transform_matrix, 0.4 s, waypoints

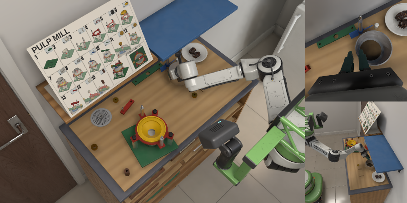R 974 -125 95, 55 -16 -82, -28 -96 0, 20. Base. Camera 341 601 1359, 39 -36 -85, -68 -74 0
matrix: 0.789 -0.283 0.545 0.974 -0.233 -0.959 -0.161 -0.125 0.569 0.000 -0.823 0.095; gripper: 0.020
base: 0.000 0.000 0.000

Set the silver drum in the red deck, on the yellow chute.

matrix: 0.782 -0.281 0.556 0.996 -0.232 -0.960 -0.159 -0.133 0.578 -0.004 -0.816 0.064
